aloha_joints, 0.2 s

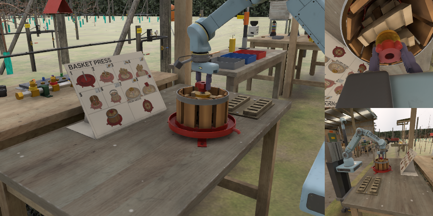R joints 0 36 -6 88 -14 65 83, 618 -43 980, 0 -1 -100, -95 31 0, 40. Torso joints 506. Base. Camera 92 908 1256, 56 -76 -32, -81 -59 -1
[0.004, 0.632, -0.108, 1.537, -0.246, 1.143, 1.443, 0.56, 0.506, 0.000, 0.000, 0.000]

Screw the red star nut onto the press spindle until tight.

[-0.077, 0.627, -0.248, 1.563, -0.148, 1.135, 1.844, 0.01, 0.506, 0.000, 0.000, 0.000]
